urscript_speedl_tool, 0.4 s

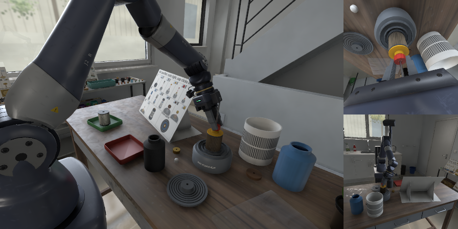R 169 276 549, 38 88 -29, 62 0 79, 30. Base. Camera 438, 1 40 92, 100 -3 0

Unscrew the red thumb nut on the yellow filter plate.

speedl(in_tool([0.003, 0.001, 0.001, -0.79, 0.00, -1.49]), a=5)
rq_move(255)
set_base([0.000, 0.000, 0.000])
